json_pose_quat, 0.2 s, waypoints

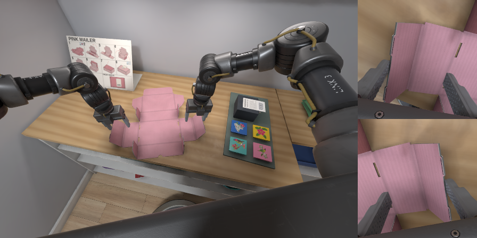R 532 -170 75, 1 9 -100, -6 -99 -9, 80. L 553 209 75, 0 -8 -100, -6 -99 8, 81. Head -10 53. Camera 120 -13 642, 60 -10 -80, -17 -98 0
{"right": {"position": [0.532, -0.170, 0.075], "rotation": [0.045, -0.998, 0.032, -0.003], "gripper": 0.080}, "left": {"position": [0.553, 0.209, 0.075], "rotation": [0.042, 0.999, -0.029, 0.002], "gripper": 0.081}, "head": [-0.174, 0.924]}

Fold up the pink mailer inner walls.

{"right": {"position": [0.535, -0.118, 0.082], "rotation": [0.076, -0.997, 0.032, -0.003], "gripper": 0.079}, "left": {"position": [0.550, 0.158, 0.081], "rotation": [0.072, 0.997, -0.029, -0.003], "gripper": 0.079}, "head": [-0.168, 0.924]}
